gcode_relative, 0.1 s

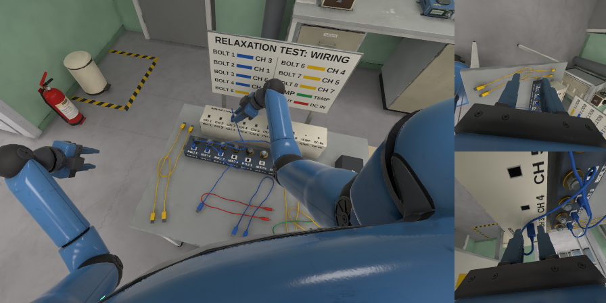R 640 -279 998, 32 46 -83, -82 57 0, 28. L 556 265 1124, 40 -32 -86, 67 -54 51, 40. Base. Head -21 60. Camera 93 -23 1747, 46 -18 -87, -36 -93 0

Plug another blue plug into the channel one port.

T1 G91 G1 X-9.1 Y2.8 Z21.7 A1.4 B3.2 C-1.8 S27.9
